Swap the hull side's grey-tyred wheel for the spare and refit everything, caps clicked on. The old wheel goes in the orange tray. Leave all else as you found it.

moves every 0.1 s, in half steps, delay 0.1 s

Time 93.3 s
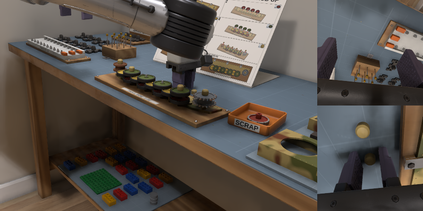C521 R526578490500600500424500435028e516522409 L439537537500600500421500561094e368498576

hold
R499500502500500500480
hold
R500500500
hold
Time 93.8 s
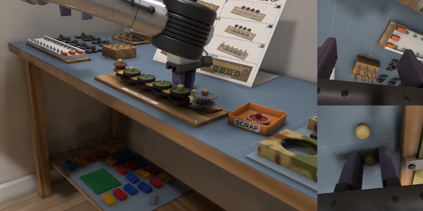C521 R525578490500600500424500435028e516522409 L439537536500600500421500561094e368498576

hold
hold
hold
hold
R489472494
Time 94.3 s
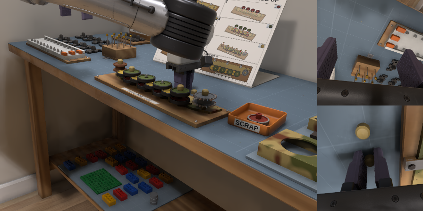C521 R525578490500600500424500435015e516522409 L439537536500600500421500561094e368498576

R475446484
R453430470
R430436457
R414446448
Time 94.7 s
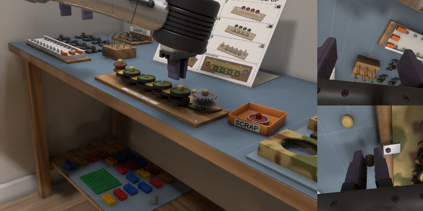C521 R518568485501600500424501435015e517519405 L439537537500600500421500561094e368498576

R408464446
R422484454
R441498466
R467504480
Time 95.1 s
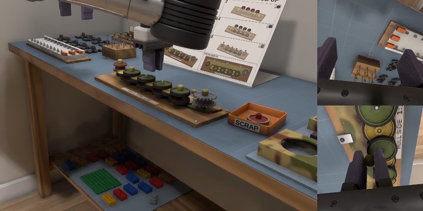C521 R502561475501600500424501435015e516515396 L439537536500600500421500561094e368498576

hold
hold
hold
R500506500
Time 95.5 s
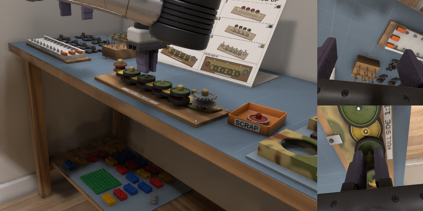C521 R499562474501600500424500435015e516514394 L439537537500600500421500561094e368498576

R500514500
R500516500
R500514500
R500514500
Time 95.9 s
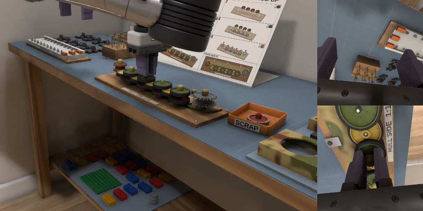C521 R499564474501600500424500435015e515515394 L439537536500600500421500561094e368498576

R500514500
R500512500
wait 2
R500504500
R500498500
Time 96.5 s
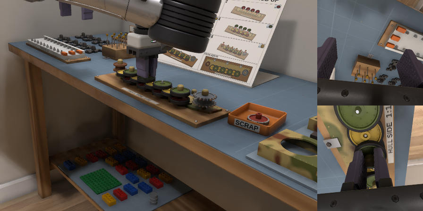C521 R499565474500600500424500435015e515516394 L439537536500600500421500561094e368498576

R500496500
hold
hold
R500496500502500501513
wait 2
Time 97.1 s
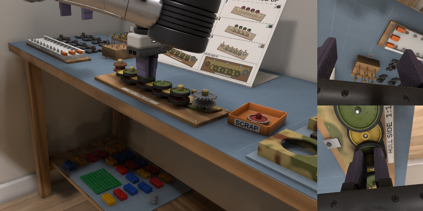C521 R499565474500600500424500435015e515516394 L439537536500600500421500561094e368498576

hold
hold
hold
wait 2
R500478500
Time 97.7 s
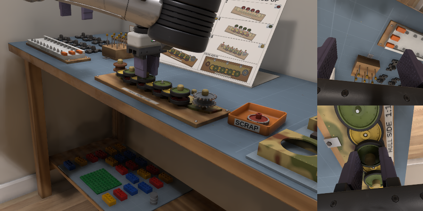C521 R499564474500600500424500435028e515515393 L439537536500600500421500561094e368498576

R506458502
R537462508
R568484513
R588512519e503498512
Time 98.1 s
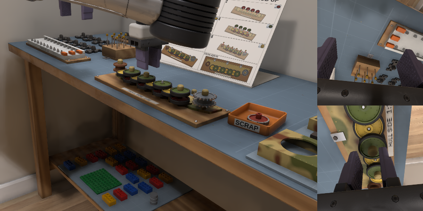C521 R504558475500600500424500435028e516513394 L439537536500600500421500561094e368498576

R596534522e504504518
R598550523
R592554521
R572550517
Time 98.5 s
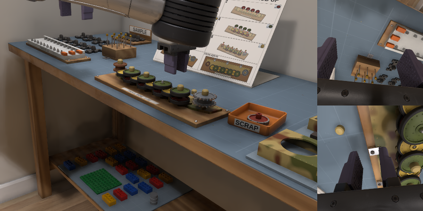C521 R523565479499600500424500435028e517515398 L439537536500600500421500561094e368499576

R552540511
R528522506
hold
hold
